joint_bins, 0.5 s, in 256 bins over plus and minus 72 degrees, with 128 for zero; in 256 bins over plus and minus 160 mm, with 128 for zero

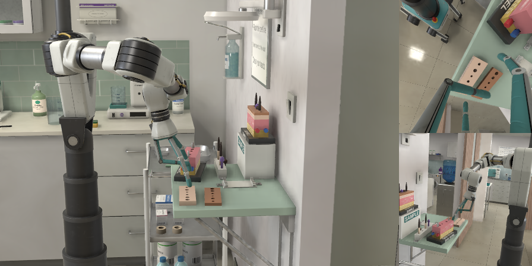R joints 97 48 -117 132 -114 70 -95, 356 -144 58, 20 0 -98, 98 7 20, 151, tips 0 53 154, 83 48 200, -83 48 199. Torso joints 476. Base. Camera 518 -1808 611, -5 97 -23, 100 5 0

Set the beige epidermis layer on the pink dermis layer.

127 132 127 127 128 126 123 220 128 128 128 128 128 128 128 128 128 128 128 128 128
